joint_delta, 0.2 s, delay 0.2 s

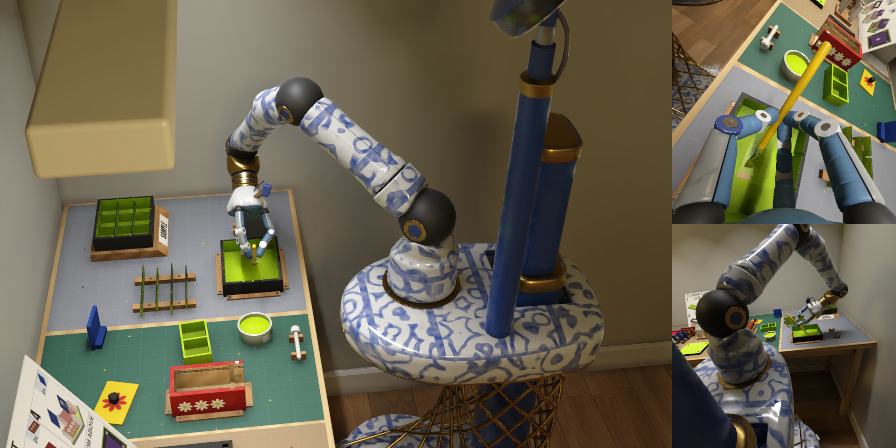R joints 38 55 -16 88 41 92 -73, 400 -189 89, -2 82 -58, 100 1 -2, 4, tips 0 -16 147, 6 4 146, -6 4 146. Torso joints 535. Base. Camera 423 1366 1331, -11 -79 -60, -99 13 1

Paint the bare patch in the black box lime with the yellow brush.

R518514493447492538509496t500510495i489493493m511493493 B500500500
